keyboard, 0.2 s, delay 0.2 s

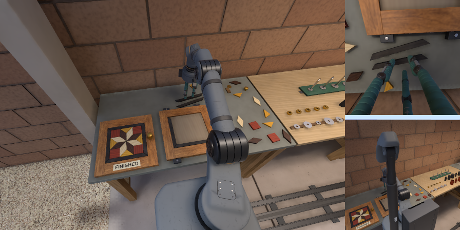R 104 722 736, -1 100 1, -64 0 -77, 45. Base. Head -10 52. Camera 768, 0 79 62, 100 0 0

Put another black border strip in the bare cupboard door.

> a1 s1
